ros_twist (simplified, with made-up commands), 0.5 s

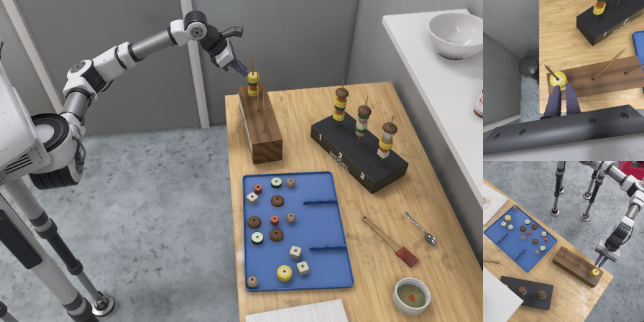R 860 149 202, 54 -21 -82, -37 -93 0, 10. Base. Camera 277 -837 1044, 33 58 -74, 84 -54 -5

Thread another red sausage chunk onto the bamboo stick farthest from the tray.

twist: {linear: {x: -0.116, y: -0.169, z: -0.077}, angular: {x: -0.02, y: -0.10, z: 0.34}}
gripper: {position: 0.034}
cmd_vel: {linear: {x: 0.000, y: 0.000}, angular: {z: 0.000}}
